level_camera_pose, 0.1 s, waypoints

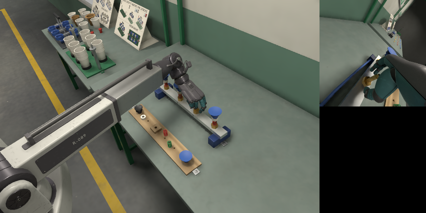R 64 764 772, 0 100 0, 70 0 -72, 46, tips 15 17 122, 24 78 123, 6 77 123, -8 31 75, -18 32 66. Base. Camera 862, -9 69 72, 99 13 0
R516691443500600500570500428046t500500500i500500500m500500500r500500500l500500500 B500500500

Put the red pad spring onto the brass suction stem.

R514676442500600500568500426044t500501500i500498500m500501500r499501503l500500505 B500499500
